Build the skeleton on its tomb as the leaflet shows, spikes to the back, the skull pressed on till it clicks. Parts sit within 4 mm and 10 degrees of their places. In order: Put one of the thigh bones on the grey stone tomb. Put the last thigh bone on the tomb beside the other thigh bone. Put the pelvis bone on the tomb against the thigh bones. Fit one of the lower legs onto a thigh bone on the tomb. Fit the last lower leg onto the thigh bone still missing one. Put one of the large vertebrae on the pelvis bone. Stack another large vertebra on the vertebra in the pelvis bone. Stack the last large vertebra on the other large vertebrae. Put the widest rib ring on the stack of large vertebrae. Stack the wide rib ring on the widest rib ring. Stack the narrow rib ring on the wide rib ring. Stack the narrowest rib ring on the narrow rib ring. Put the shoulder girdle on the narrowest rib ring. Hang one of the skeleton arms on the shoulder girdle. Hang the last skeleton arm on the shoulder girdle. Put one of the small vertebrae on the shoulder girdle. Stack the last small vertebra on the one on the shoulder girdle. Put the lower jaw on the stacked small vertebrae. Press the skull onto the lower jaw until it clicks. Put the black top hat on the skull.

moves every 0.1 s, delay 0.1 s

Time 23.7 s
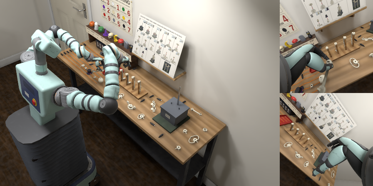C543 R481748565501600500571500570060t513489603i513589604m505537563e465742485 L437802633530591472431500427006t513474604i513447605m505463556e352753677

B500492502
B500486503
B501479505
B501473506
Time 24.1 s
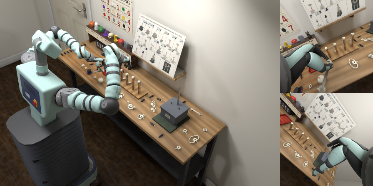C543 R484747562501600500571500571060t513489603i513589604m505537563e470742481 L440802630530591472432500427006t513474604i513447605m505463556e355753673

B501467508
B501461509
B501455510
L500498498 B502451512
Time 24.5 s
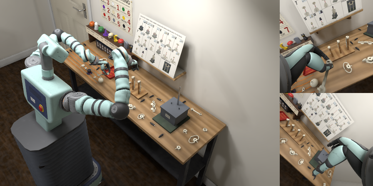C543 R494748555501600500569500572060t513489603i513589604m505537563e480742476 L449802622531591473434500425006t513474604i513447605m505463556e362753665

B502446513
B502442513
B502438514
B502435515
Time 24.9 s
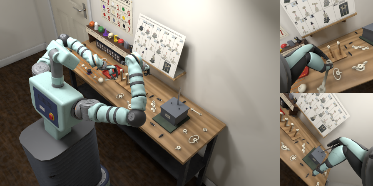C543 R512748544501600500566500575060t513489603i513589604m505537563e500742464 L464802609532591474437500423006t513474604i513447605m505463556e375753649

B502433516
B503432517
B503430517
B502429516
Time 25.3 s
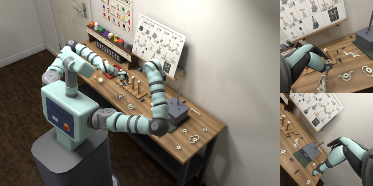C543 R535748531501600500562499578060t513489603i513589604m505537563e526742452 L484802594533591476441501419006t513474604i513447605m505463556e392753630

B502429516
B503430517
B503431517
B502432516
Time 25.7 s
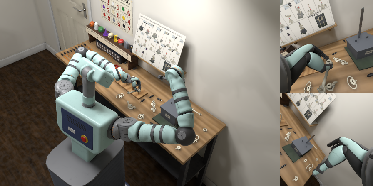C543 R559748519501600500558499581060t513489603i513589604m505537563e554742439 L505802579534591478445501416006t513474604i513447605m505463556e411753610

B502435515
B503438514
B502442514
B502445513
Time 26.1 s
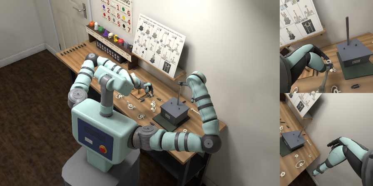C543 R582748509500600500554500584060t513489603i513589604m505537563e581742429 L524802567535591480449500414006t513474604i513447605m505463556e429753593

B502450512
B501455511
B501460509
B501466508
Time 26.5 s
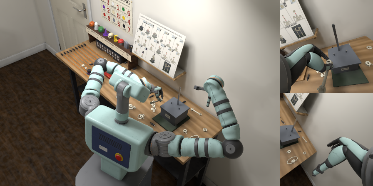C543 R599748503500600500551500586060t513489603i513589604m505537563e602742422 L540802558536591481452500412006t513474604i513447605m505463556e444753580

B501472507
B501478505
B500485503
B500491502
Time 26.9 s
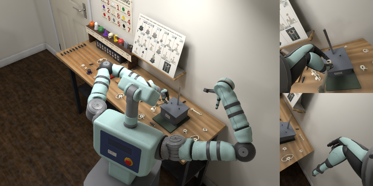C543 R608748499500600500550500587060t513489603i513589604m505537563e614742419 L548802554536591482454500411006t513474604i513447605m505463556e453753573

hold
hold
hold
hold
